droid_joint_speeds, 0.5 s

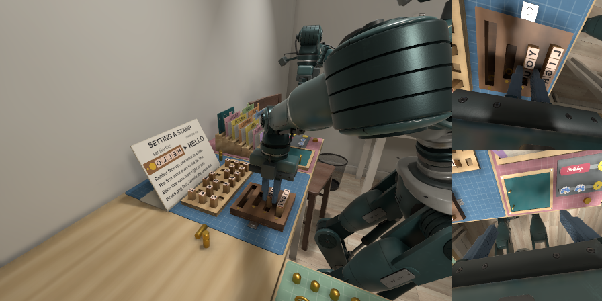R joints 95 39 -77 126 103 -101 88, 331 -118 231, 0 0 -100, 0 -100 0, 110. L joints 96 58 -118 124 -101 69 -28, 357 232 43, 0 0 -100, -100 9 0, 15. Torso joints 379. Base. Camera 281 717 387, 35 -84 -40, -92 -38 -1

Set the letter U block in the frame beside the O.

[0.00, 0.00, 0.00, 0.00, 0.00, 0.00, 0.00, 0.00, -0.02, -0.01, 0.00, -0.01, -0.01, -0.01, 0.00, 0.73, 0.000, 0.000, 0.000, 0.000]
